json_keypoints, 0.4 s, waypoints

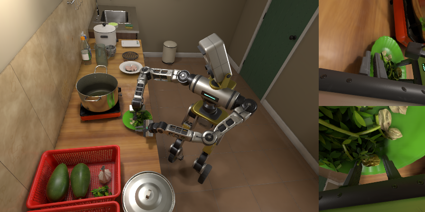R 302 -428 827, -36 -27 -89, 68 -73 -5, 49. L 430 -318 836, 20 -82 -54, -62 -53 58, 9. Camera 1051 237 1844, -62 -39 -68, -60 79 9
{"right": {"points": [345.8, -394.7, 933.5, 278.7, -402.4, 828.4, 326.0, -453.0, 824.8]}, "left": {"points": [405.5, -219.8, 901.1, 420.7, -325.5, 844.5, 438.4, -310.2, 827.9]}}

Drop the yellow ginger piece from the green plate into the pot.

{"right": {"points": [345.0, -395.0, 932.4, 279.6, -404.1, 827.2, 323.3, -450.8, 823.5]}, "left": {"points": [405.8, -220.1, 900.2, 420.8, -325.7, 843.3, 438.6, -310.2, 826.7]}}
